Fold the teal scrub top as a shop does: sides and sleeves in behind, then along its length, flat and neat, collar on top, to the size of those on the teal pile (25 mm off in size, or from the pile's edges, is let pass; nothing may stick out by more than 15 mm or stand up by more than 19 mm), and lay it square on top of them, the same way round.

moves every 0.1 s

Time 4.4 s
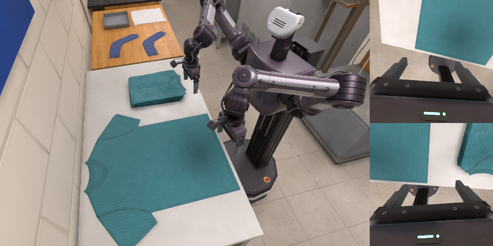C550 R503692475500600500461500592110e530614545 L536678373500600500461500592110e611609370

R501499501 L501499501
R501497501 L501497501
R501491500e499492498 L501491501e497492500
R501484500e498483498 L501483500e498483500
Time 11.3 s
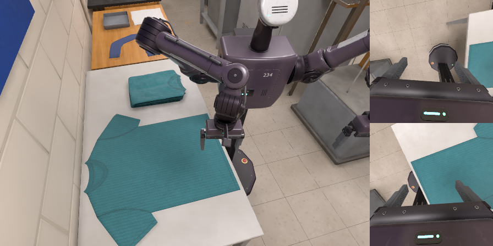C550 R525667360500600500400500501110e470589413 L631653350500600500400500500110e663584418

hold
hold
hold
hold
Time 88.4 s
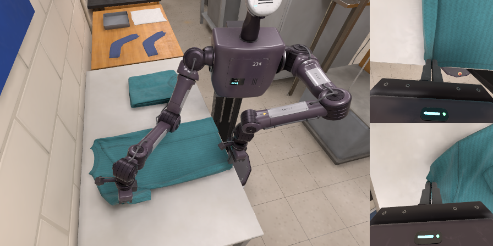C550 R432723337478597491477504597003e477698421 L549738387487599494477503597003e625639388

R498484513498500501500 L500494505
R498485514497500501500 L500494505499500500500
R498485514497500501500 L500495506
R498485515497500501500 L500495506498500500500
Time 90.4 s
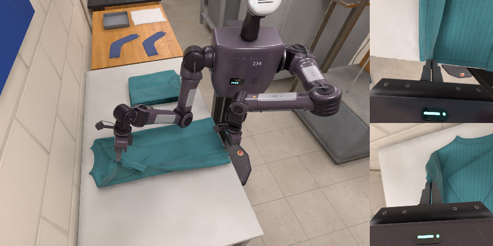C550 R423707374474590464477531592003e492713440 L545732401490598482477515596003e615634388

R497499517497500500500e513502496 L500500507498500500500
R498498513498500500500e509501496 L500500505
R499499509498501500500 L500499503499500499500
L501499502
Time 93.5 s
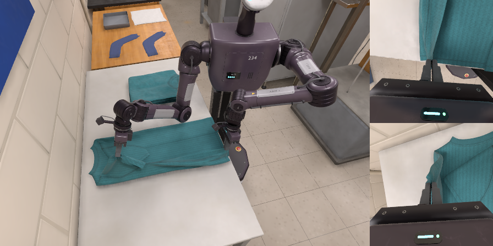C550 R422706378474588461478534592003e490712448 L545732402491598481478517596003e616633398

R506498486 L505499486e508499500 B485496500
R504499486 L505499486e506497501 B485496500
R504499485 L505499485 B484496500
R505499485 L505499485 B484496500
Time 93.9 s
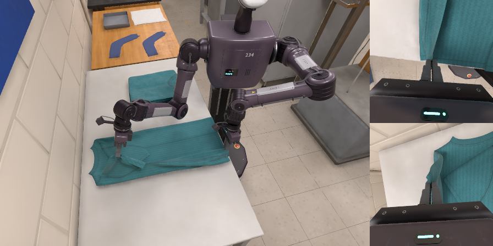C550 R422707378474588461478534592003e486711453 L545732402491598481478517596003e617632405

R505497486 L505499486 B484496500
R506498486 L505500486 B485496500
R505499486 L505500486 B485497500
R504499487 L505499487 B486497500
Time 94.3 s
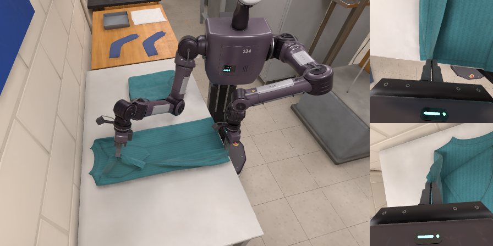C550 R422707378474588461478534592003e482710458 L545732402491598481478517596003e618632412

R505499488 L505499488 B487497500
R505498489499499500500 L504499489 B488497500
R504499490 L504500489 B489497499
R504499491 L504500491 B490497500
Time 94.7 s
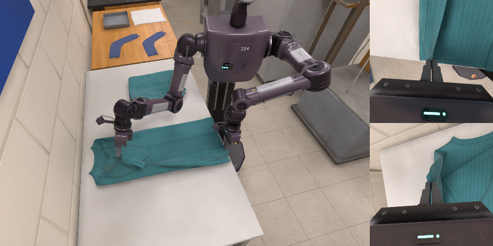C550 R422707378474588461478534591003e479709462 L545732402491598481478517596003e619632418

R503499492 L503499492 B491497500
R503498494 L502499494 B492498500
R502498496 L502499495 B494499500
R502498497 L502499497 B496499500
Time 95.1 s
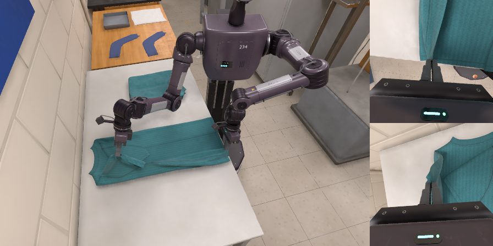C550 R422706379474588460478534591003e477708464 L545732402491598481478517596003e619633421

R502499498 L502499498 B497499500
hold
R501499501
hold
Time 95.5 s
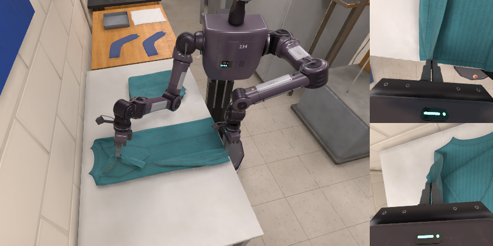C550 R422706378474588461478534591003e477707464 L545732402491598481478517596003e618633422

hold
hold
hold
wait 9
R500499504 L501499503
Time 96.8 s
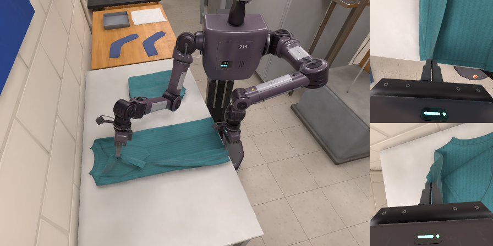C550 R422706378474588461478534591003e477707464 L545732402491598481478517596003e618632422

R499500507499500500500 L500499505499500500500
R498500510498500499500 L499499507498500500500
R498501513498500499500 L499500509497500499500
R497502516498500499500 L499500511496500499500
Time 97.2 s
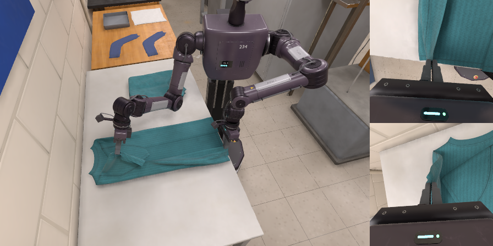C550 R421707382475588459478537590003e480709466 L544732405491597478478519596003e617632422

R496504517497500498500 L498500512496500499500
R497504517497500498500 L498500512496499499500
R497505516497500499500 L498501512496499499500
R496505516497500499500 L498501512496500500500
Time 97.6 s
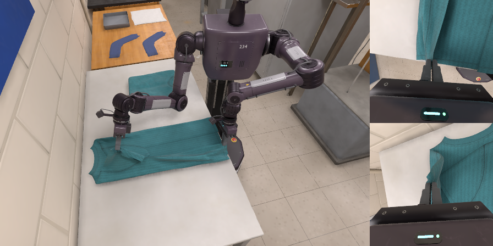C550 R419710389478586455479541589003e486711467 L543732410493596472477525594003e614633422

R497506516497500498500 L499501511496500499500
R498506515498499498500 L499501511497500499500
R498506514498499499500 L498501511497500499500
R497507514498500499500 L499501509497500499500
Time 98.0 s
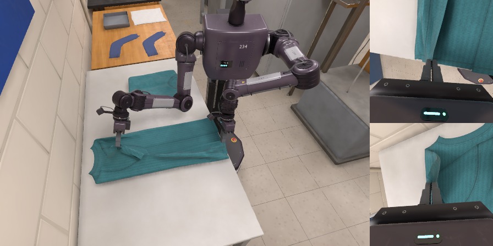C550 R418713396480585451479545587003e493712466 L542733414494594467478531593003e610633422

R497509514498500499500 L499502510497500499500
R498510513498500499500 L499502510497500500500
R498510513498500499500 L499502510497500500500
R498511513 L499502509497500499500
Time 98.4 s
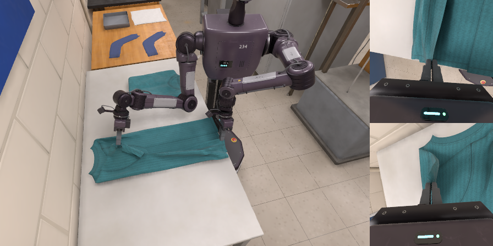C550 R416717401482584448480548585003e499711465 L541734418494593463478535591003e606634422

R498512512499499499500 L499503509497500499500e487500501
R498513512499499499500 L499504508497500499500
R499513511498500499500 L500503508497500499500
R498513510498500499500 L500503508497500500500
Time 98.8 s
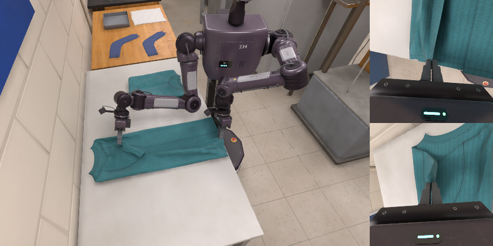C550 R415724406484583446479550584002e504710463 L541736421496591459479539590003e600635422

R499513510499500498500 L499504508497500500500
R499513510499500498500 L500504507498500499500
R499513509498499499500 L500504506498500499500
R499514509498499499500 L499504506498500500500
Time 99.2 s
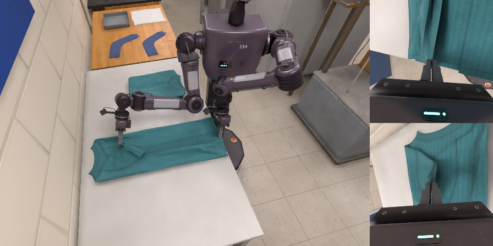C550 R414730410486582444480553582002e507708459 L540738424496590456479542588003e596636423

R499514508498500498500 L499504506498500500500
R499513507 L500504505498500499500
R499511507499499499500 L500504505498500499500
R500508505 L501503504
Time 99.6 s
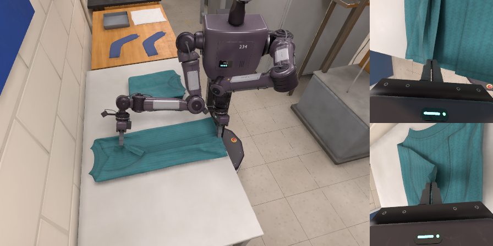C550 R413736413489581442480555581002e508705456 L539740426497589454479545587003e592638424

R500505503 L501502503499500500500
hold
R501499502
R501499502499500500500
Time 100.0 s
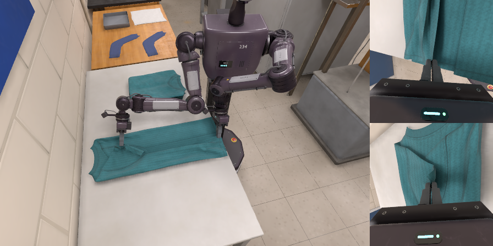C550 R413738413489581442480555581002e508705455 L539740427497588453479545587003e591639424

hold
hold
hold
hold
R501499501 L501499502
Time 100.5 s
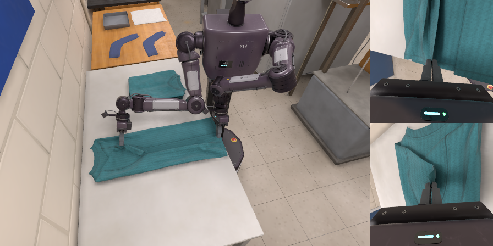C550 R413738413489580441480556580002e508705455 L539740427497588453479545587003e591639424

R501500501 L500500504501500501500
R501502501 L499501506502500501500
R501503501 L500501508502500501500
R501503500 L499502509503500501500
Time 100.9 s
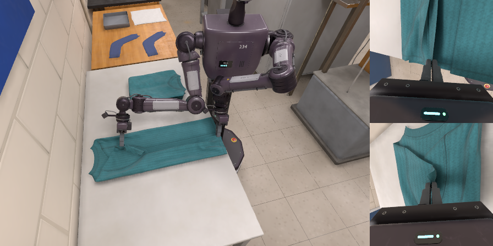C550 R413739413489580441480556580002e509705455 L539741429496590456479543588003e592639424

R501504500 L499502510503499501500
R501504501 L499502509503499501500
R501503501 L499502508503500500500
R501502501500500499500 L500501506502500500500
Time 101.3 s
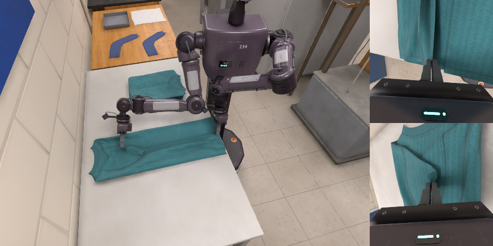C550 R413741413489580441480556580002e509705455 L538742432496592460478538590003e592641423

R501501501 L500500505501500501500
hold
hold
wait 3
R501499501500500501519 L501499501500500500520
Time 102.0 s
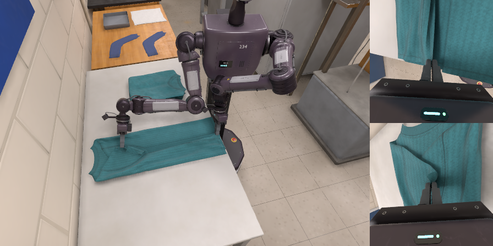C550 R413742413490581442481556581002e508705455 L538742433495592461478537590003e592641423

hold
R501499501
hold
hold
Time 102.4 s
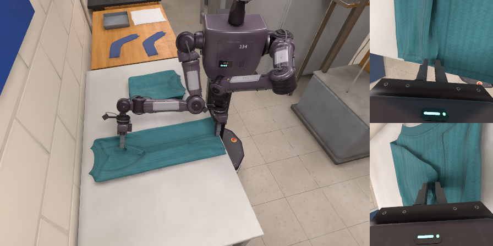C550 R413742413489581442480556581022e509705455 L538742433495592461478537590022e592641423

hold
L501500501
hold
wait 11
R501497504500501500523 L501496503501500500523
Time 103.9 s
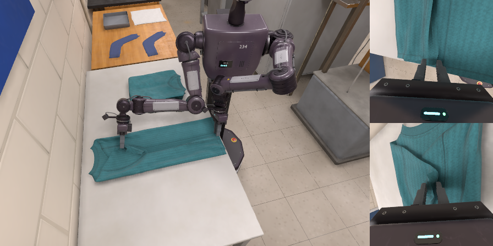C550 R413742413489581442480556581021e509705455 L538742433495592461478537590023e592641423

R500494507501501501500 L500493505502500500500e502494500
R500491510501501502500e500505509 L499489507504500501500e502485500
R501488512502501503500 L499486509505501501500e503479501
R504484511504502504500 L500482507505501501500e509481500
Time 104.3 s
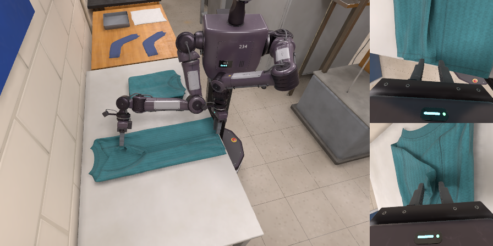C550 R413738417486581444480554582040e509706458 L537738435494594466478532592040e593635423

R504482508505502506500 L500480505506500502500e515486499
R505481506506501506500 L500480503506500502500e516489499
R505479505506501506500 L500479502505500501500e512484501
R504479505506502506500 L499479502505500501500e511478503
